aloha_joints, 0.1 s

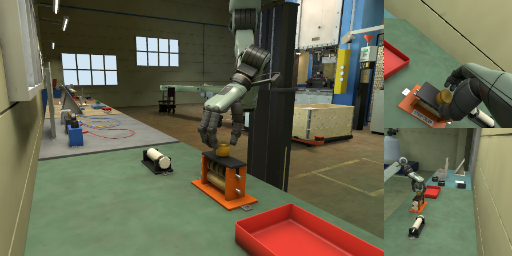R joints -57 24 98 -29 -97 44, 483 451 156, 0 0 -100, 100 4 0, 51, tips 20 22 149, 31 91 150, 8 92 150, -14 49 79. Torso joints 729. Base. Camera 873 1032 330, -44 -88 -19, -90 45 0
[-0.987, 0.424, 1.704, -0.512, -1.698, 0.763, 0.44, 0.020, 0.022, 0.149, 0.031, 0.091, 0.150, 0.008, 0.092, 0.150, -0.014, 0.049, 0.079, 0.729, 0.000, 0.000, 0.000]

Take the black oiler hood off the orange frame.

[-0.987, 0.409, 1.688, -0.511, -1.668, 0.779, 0.34, 0.020, 0.024, 0.149, 0.031, 0.089, 0.150, 0.008, 0.089, 0.150, -0.014, 0.049, 0.080, 0.729, 0.000, 0.000, 0.000]
